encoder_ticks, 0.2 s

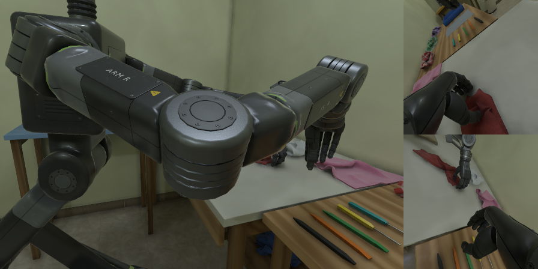R joints 69 40 -54 81 84 -72 -26, 569 -181 942, 0 0 -100, 53 85 0, 37, tips 15 21 124, 21 73 125, 4 73 125, -12 73 122, -28 75 109. L joints 72 26 -75 53 99 -60 -54, 609 141 816, -1 4 -100, -34 94 4, 53, tips 15 -13 125, 21 -81 125, 4 -80 125, -13 -81 121, -27 -83 110. Torso joints 281. Base. Camera 236 -663 1139, 13 96 -26, 99 -12 4
2830,2499,1433,2973,3001,1227,1757,37,15,21,124,21,73,125,4,73,125,-12,73,122,-28,75,109,2868,2342,1200,2647,3176,1363,1437,53,15,-13,125,21,-81,125,4,-80,125,-13,-81,121,-27,-83,110,281,0,0,2048

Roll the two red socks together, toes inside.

2830,2499,1433,2973,3001,1227,1757,37,15,21,124,21,73,125,4,72,125,-12,72,121,-27,76,109,2865,2342,1201,2646,3177,1364,1433,44,15,-17,124,21,-77,125,4,-76,125,-13,-76,121,-27,-80,110,281,0,0,2048
